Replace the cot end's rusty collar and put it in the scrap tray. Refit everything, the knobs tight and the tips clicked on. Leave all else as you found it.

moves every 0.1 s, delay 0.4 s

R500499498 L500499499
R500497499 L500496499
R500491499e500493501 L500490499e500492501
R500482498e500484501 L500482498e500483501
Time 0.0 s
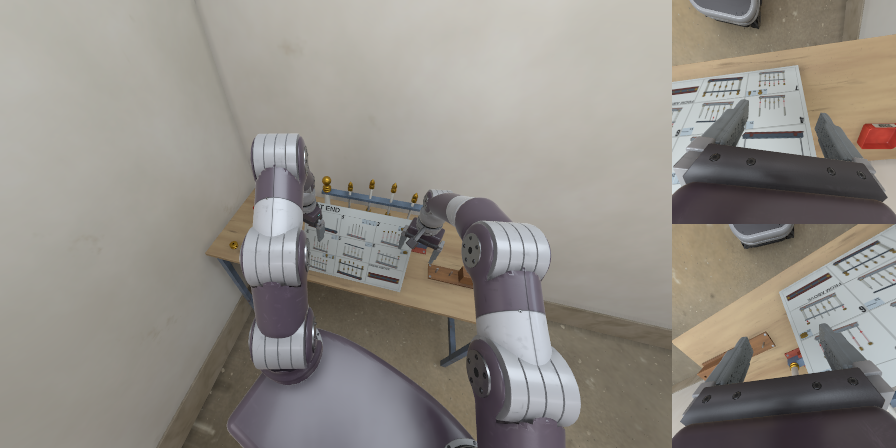C549 R572667356500600500417500555094e566576295 L481670381500600499417500555094e481562334

R500475498e500477500 L500475498e500477500
R500472498e500476499 L501471498e500476498
R501472499e500477500 L501472499e500476499
R501476498e500479501 L500476499e500478501
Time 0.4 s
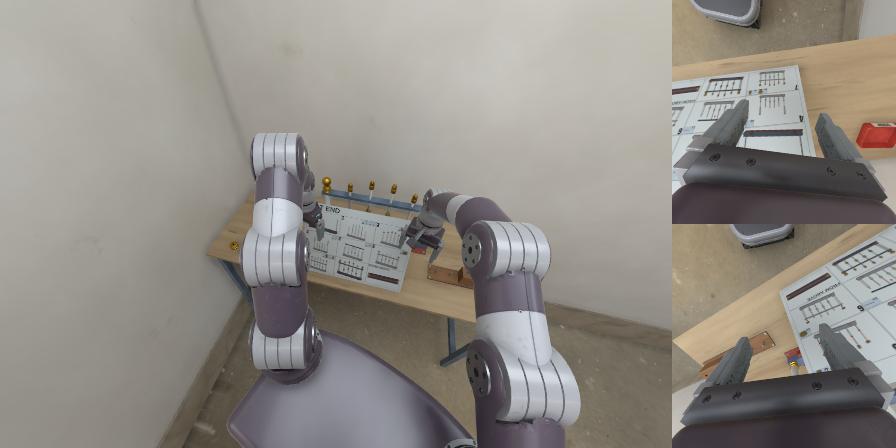C549 R572666356500600500417500555094e566577295 L481670381500600499417500555094e481563334

R500478499e500480501 L500478499e500479502
R500477499e500479501 L500477499e500479501
R500480498e500480501 L501479498e500480502
R500487497e500485502 L500486498e500485504
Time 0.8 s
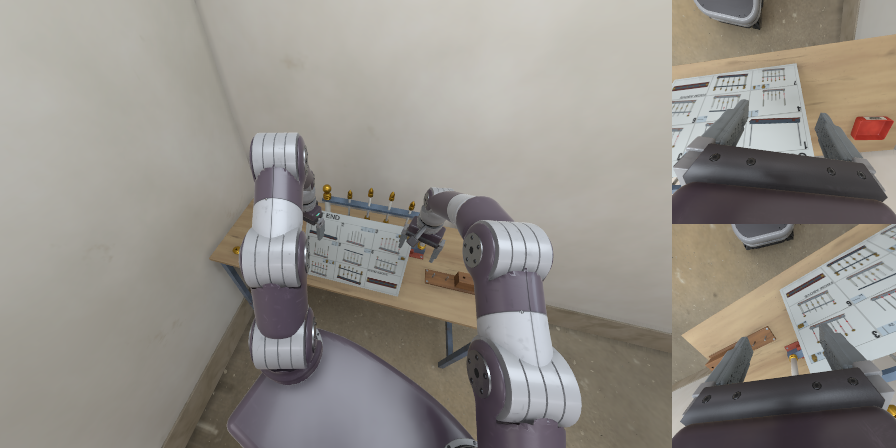C549 R572665357500600500417500555094e566576295 L481669381500600499417500555094e481562333

R500494498
hold
hold
hold
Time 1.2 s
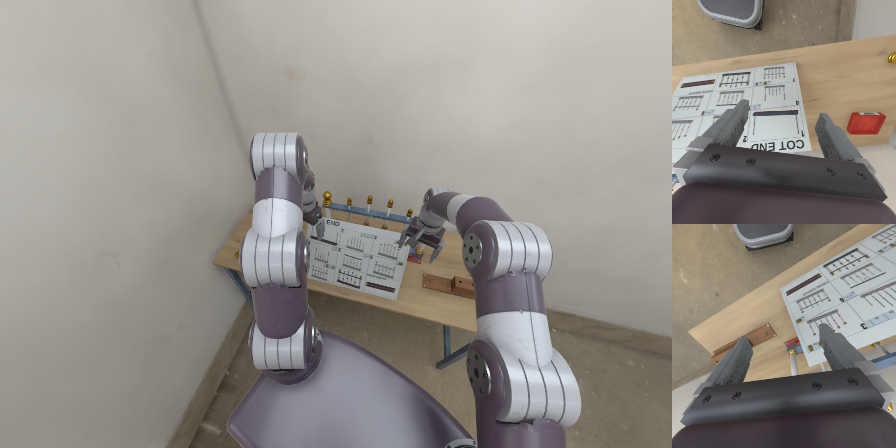C549 R572666356500600500417500555094e566576295 L481669381500600499417500555094e481562333

hold
R501492500508500499500 L501487498
R501486502514500499500 L501476498
R501480501513500499500 L500471498
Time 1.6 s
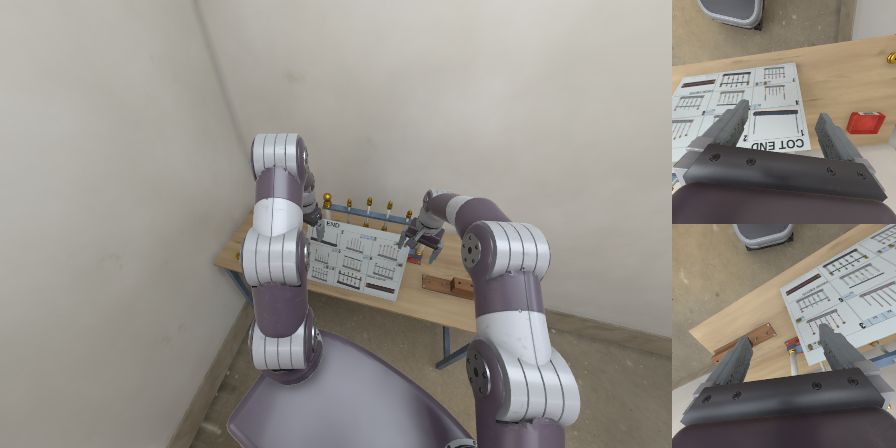C549 R572667356500600500417500555094e566576295 L481670381500600499417500555094e481562334

R500481499508500499500 L500474497
R500488500504500500500 L500484499
hold
hold
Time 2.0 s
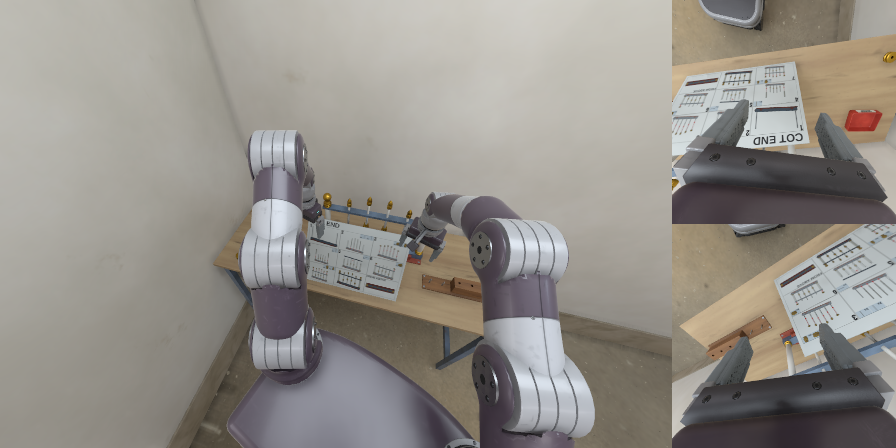C549 R572663357501599512417494555094e566571292 L481664381500600499417500555094e481559331

hold
hold
hold
R500498497 L501498496
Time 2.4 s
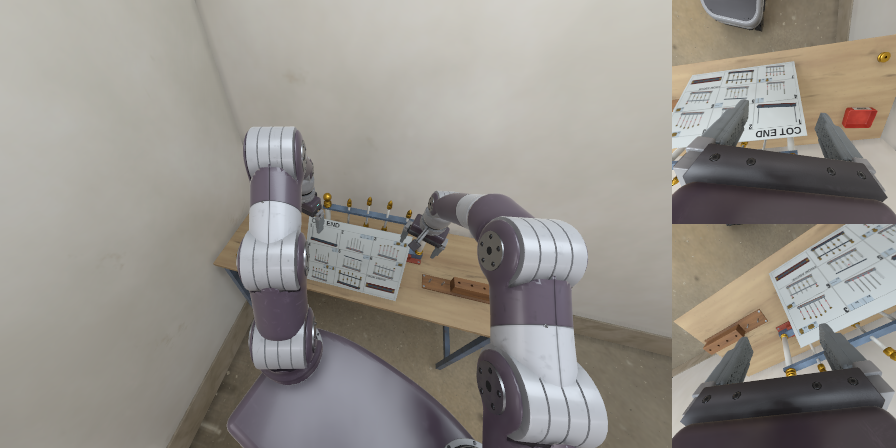C549 R572659358502598517416492554094e566566289 L481659382500600499417500555094e481557329

R501497496 L501498496
L501498497
hold
R500499498 L500498498
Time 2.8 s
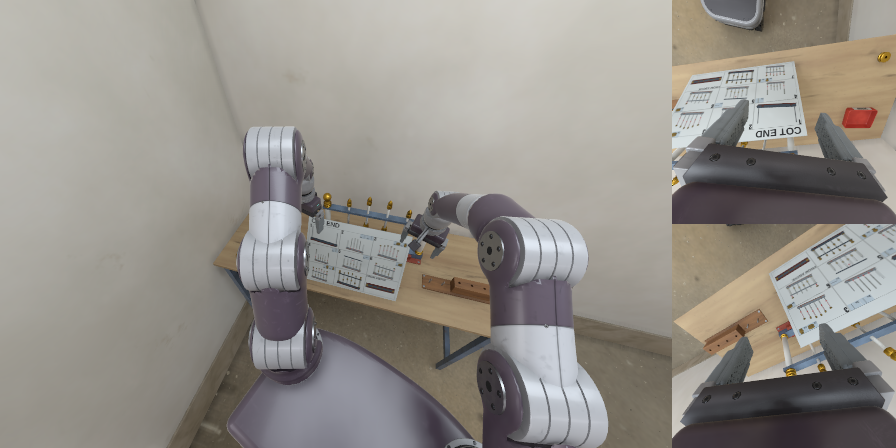C549 R572659358502598517417492554094e566566289 L481659381500600499417500555094e481556329

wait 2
B504501502
B512504508
B523508514
R501501503500500500500 B533512521
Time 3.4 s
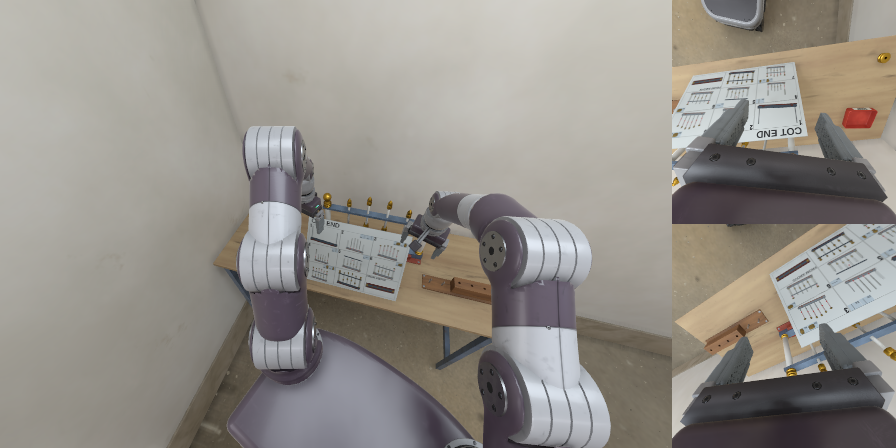C549 R572659357501598517417492554094e566565288 L481659381500600499417500555094e481556328

B542515526
B549518531
B555520534
B559522537
